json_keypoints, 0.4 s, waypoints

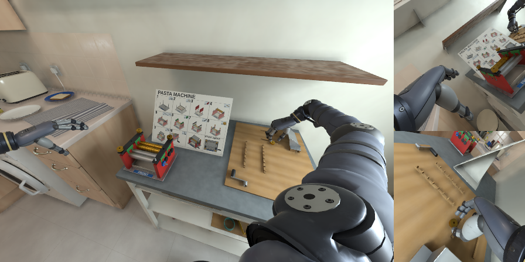R 341 -710 49, 0 0 -100, 63 77 0, 31, tips 15 24 124, 24 70 126, 6 70 126, -10 40 66, -21 39 59. L 702 140 194, 19 -54 -82, -27 78 -57, 96, tips 15 12 123, 21 -106 124, 4 -106 125, -13 -107 122, -28 -104 102. Base. Head -33 39. Camera 122 -47 545, 65 -43 -63, -55 -84 0
{"right": {"points": [340.8, -710.2, 168.6, 325.0, -730.0, 48.6, 357.1, -690.6, 48.6], "thumb": [14.7, 24.2, 124.4], "index": [24.0, 69.9, 125.6], "middle": [6.1, 70.0, 125.6], "ring": [-9.8, 40.3, 65.7], "little": [-21.3, 38.6, 59.2]}, "left": {"points": [679.7, 204.9, 292.6, 686.4, 185.3, 160.9, 718.0, 95.3, 226.9], "thumb": [15.1, 12.0, 123.1], "index": [21.1, -105.7, 124.2], "middle": [4.0, -106.2, 125.3], "ring": [-12.5, -106.9, 121.5], "little": [-28.1, -104.4, 102.2]}, "base": [0.0, 0.0, 0.000], "head": [-0.582, 0.677]}

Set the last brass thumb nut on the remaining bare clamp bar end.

{"right": {"points": [341.0, -709.3, 148.1, 328.1, -725.5, 28.1, 354.2, -693.5, 28.1], "thumb": [14.7, 29.2, 124.4], "index": [24.0, 63.3, 125.6], "middle": [6.1, 63.4, 125.6], "ring": [-9.8, 40.4, 65.7], "little": [-21.0, 38.4, 58.7]}, "left": {"points": [679.8, 204.9, 292.6, 686.4, 185.4, 161.0, 718.0, 95.4, 227.0]}, "base": [-0.1, -0.1, 0.000], "head": [-0.580, 0.677]}
